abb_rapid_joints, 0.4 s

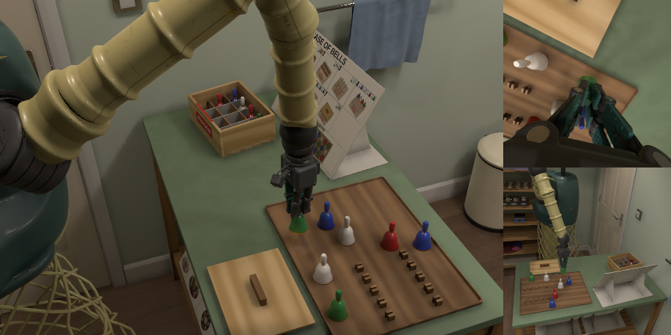R joints 133 26 0 119 -58 -21 51, 607 -366 123, 0 0 -100, 26 97 0, 8. Torso joints 737. Base. Camera -190 -1130 1125, 51 59 -62, 74 -67 -4
MoveAbsJ [133.2,26.0,-0.3,118.6,-57.7,-20.6,51.2], vmax, fine, tool0;
g_MoveTo 8.2;
Set_torso [736.5];
Set_base [0.0,0.0,0.0];

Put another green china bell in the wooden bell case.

MoveAbsJ [138.1,24.5,5.8,118.8,-52.6,-28.3,51.6], vmax, fine, tool0;
g_MoveTo 6.1;
Set_base [0.0,0.1,0.0];
